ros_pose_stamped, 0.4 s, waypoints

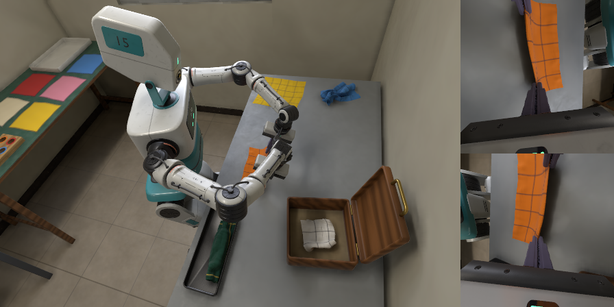R 386 -170 45, -32 10 -94, 90 -28 -34, 2. L 440 2 45, -32 10 -94, -90 28 34, 2. Base. Camera 380 -800 1052, -9 63 -77, 99 -3 -15
right_pose: {position: {x: 0.3863, y: -0.1695, z: 0.0450}, orientation: {x: -0.794, y: -0.583, z: 0.100, w: 0.138}}
right_gripper: {position: 0.0022}
left_pose: {position: {x: 0.4399, y: 0.0020, z: 0.0454}, orientation: {x: 0.585, y: -0.792, z: -0.137, w: 0.103}}
left_gripper: {position: 0.0022}
base: {forward: 0.0000, left: 0.0000, turn_left: 0.000}

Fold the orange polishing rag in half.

right_pose: {position: {x: 0.4017, y: -0.1742, z: 0.0327}, orientation: {x: -0.793, y: -0.582, z: 0.106, w: 0.145}}
right_gripper: {position: 0.0006}
left_pose: {position: {x: 0.4544, y: -0.0030, z: 0.0330}, orientation: {x: 0.584, y: -0.791, z: -0.142, w: 0.109}}
left_gripper: {position: 0.0004}
